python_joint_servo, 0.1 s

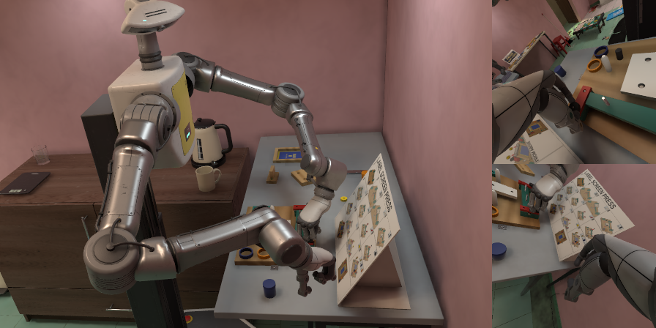R joints -9 70 -6 121 75 -51 -18, 465 -441 151, 0 0 -100, 74 67 0, 17, tips 16 27 122, 17 75 123, 7 47 80, -11 43 71. L joints 69 15 -88 83 105 -52 -67, 480 -130 57, 1 0 -100, 70 72 1, 8, tips 17 -34 122, 18 -69 123, 7 -48 68, -11 -46 60. Torso joints 908. Base. Camera 399 -1259 922, -7 89 -45, 99 3 -11
right.servo_j([-0.166, 1.217, -0.113, 2.114, 1.309, -0.898, -0.311])
right.gripper.move(0.017)
right.move_thumb(0.016, 0.027, 0.122)
right.move_index(0.017, 0.075, 0.123)
right.move_middle(0.007, 0.047, 0.080)
right.move_ring(-0.011, 0.043, 0.071)
left.servo_j([1.207, 0.261, -1.539, 1.443, 1.833, -0.911, -1.161])
left.gripper.move(0.008)
left.move_thumb(0.017, -0.034, 0.122)
left.move_index(0.018, -0.069, 0.123)
left.move_middle(0.007, -0.048, 0.068)
left.move_ring(-0.011, -0.046, 0.060)
torso.move(0.908)
base.move(0.000, 0.000, 0.000)

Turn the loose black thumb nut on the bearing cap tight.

right.servo_j([-0.167, 1.217, -0.111, 2.113, 1.311, -0.898, -0.312])
right.move_thumb(0.016, 0.028, 0.122)
left.servo_j([1.226, 0.110, -1.480, 1.203, 1.925, -1.267, -1.623])
left.gripper.move(0.000)
left.move_thumb(0.018, -0.048, 0.117)
left.move_index(0.021, -0.055, 0.117)
